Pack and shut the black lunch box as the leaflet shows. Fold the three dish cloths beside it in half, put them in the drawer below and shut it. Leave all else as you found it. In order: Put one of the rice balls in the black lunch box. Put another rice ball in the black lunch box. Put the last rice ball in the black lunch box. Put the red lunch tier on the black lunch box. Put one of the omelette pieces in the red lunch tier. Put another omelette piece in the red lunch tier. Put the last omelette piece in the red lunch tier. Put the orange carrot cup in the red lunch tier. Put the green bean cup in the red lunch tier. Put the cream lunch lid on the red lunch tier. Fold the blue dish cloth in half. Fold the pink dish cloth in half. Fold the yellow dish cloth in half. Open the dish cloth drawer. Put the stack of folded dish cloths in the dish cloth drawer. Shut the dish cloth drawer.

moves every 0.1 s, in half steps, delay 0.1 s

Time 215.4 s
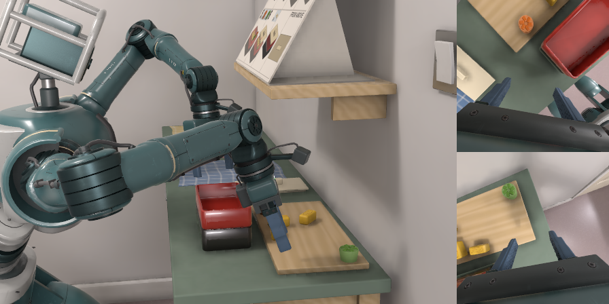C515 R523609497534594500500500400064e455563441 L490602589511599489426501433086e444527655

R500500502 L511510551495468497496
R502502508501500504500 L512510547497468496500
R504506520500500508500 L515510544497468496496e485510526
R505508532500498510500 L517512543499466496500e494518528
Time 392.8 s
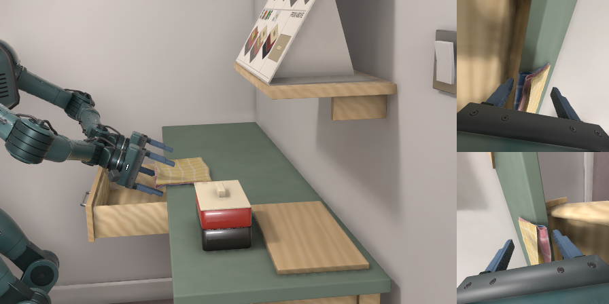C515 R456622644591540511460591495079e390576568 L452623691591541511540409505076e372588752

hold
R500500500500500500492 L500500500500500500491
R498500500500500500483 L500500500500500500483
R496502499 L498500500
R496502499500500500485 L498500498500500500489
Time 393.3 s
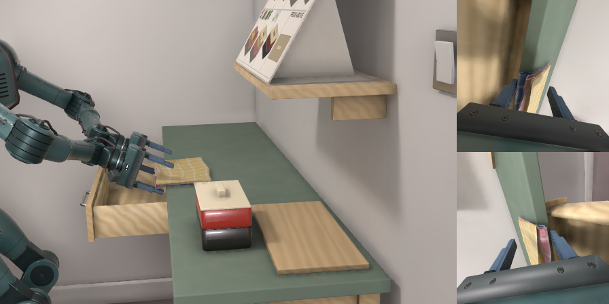C515 R455622644591540511460591495064e390576568 L451623691591540511540409505059e371588752

L498500498
R498502500500500500491 L498500498500500500491
hold
R496502501500500500490 L498500500500500500491
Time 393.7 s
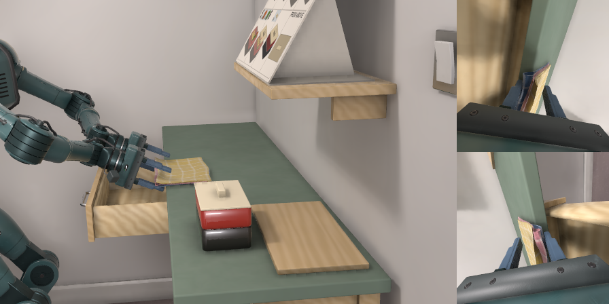C515 R455622644591540511460591495045e390576568 L451623690591540511540409505042e371588752

L498498500
R496502499500500500490 L498498500500500500492
L498500500
R496502499500500500491 L496500499500500500491
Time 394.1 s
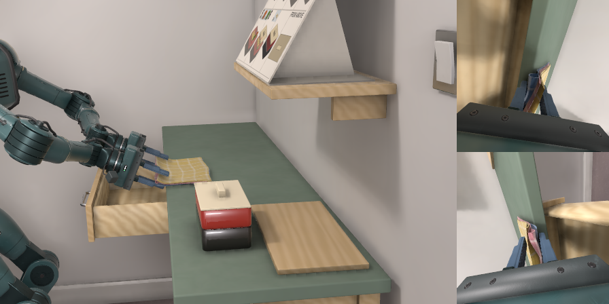C515 R454623644591540511460591495026e390576568 L450623690591541511540409505025e371588752

L496500499
R496502499500500500492 L496498499500500500492
R496502499 L496500499
R496502499500500500490 L496502499500500500491
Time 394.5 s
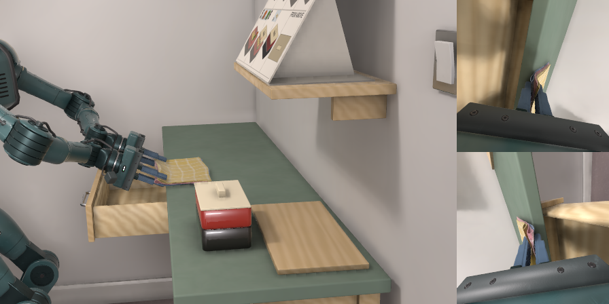C515 R453623644591540511460591495010e389577568 L450623690591541511540409505009e371588752

R498502498
L496506501500500502500
R496506501
hold
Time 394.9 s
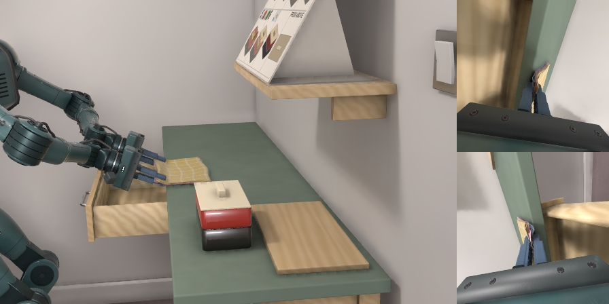C515 R453623644591540511461592495005e389577567 L449622690591540511540408505006e371588752

hold
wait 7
R498500498499500506500 L496500499499500504500
R496494499500500508500 L496494499500500508500e507488503
R496484501500500510500 L496486501500500510500e509482504
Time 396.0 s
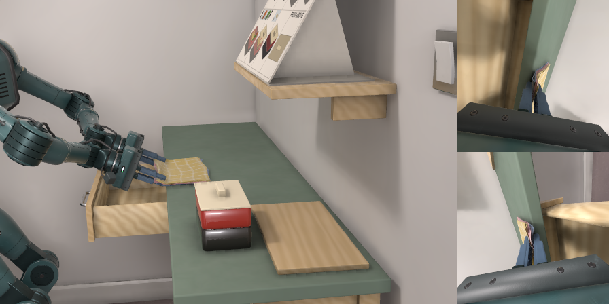C515 R453623644591540511460591495005e389577567 L449622690591540511540409505006e371588753

R496476501499500513500 L498476500499500513500e509480506
R496470499499500513500 L496470499499500513500e509480506
R496468499499500515500 L496468501499500513500e511478504
R496466501499500515500 L496468501499500515500
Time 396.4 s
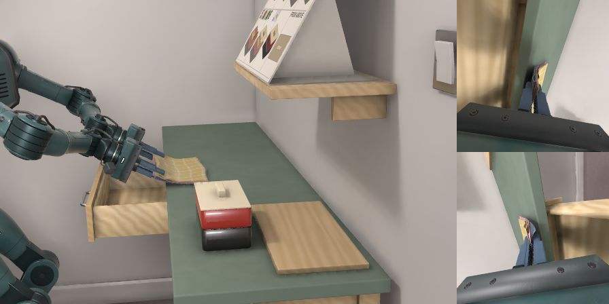C515 R452618644587548511452588494005e390573566 L448618690587548510548412506005e373584754

R496466501499500515500 L496466501497500515500
R496468499497500517500 L496468499497500517500
R496466499498500519500 L496468499498498519500
R494466499498500521500 L494468499498498521500
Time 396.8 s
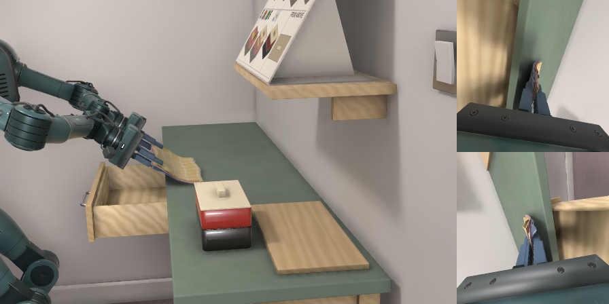C515 R451611643581558510443582493005e391567565 L447611690581558510557418507005e375579755

R492468502498500521500 L492468502498500521500
R492468502498500521500 L492468502498500521500
R492468502498500521500 L492468502496500521500
R490470502496500521500 L492470502496500521500
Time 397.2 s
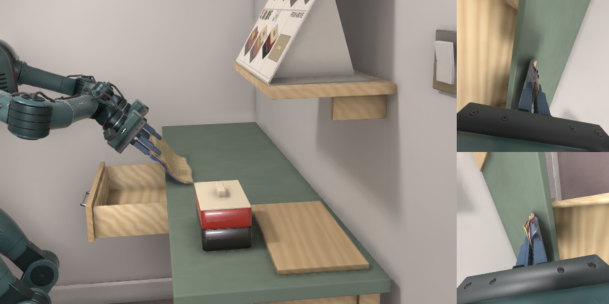C515 R449604643571569509431572492005e393561565 L446604690572569509569428508005e378574754

R491470504496500521500e512468510 L490470502498500521500
R491468504498500521500 L489470504498500521500
R489466506498500521500 L489468506498500521500
R486466513498500521500 L488468513496500521500
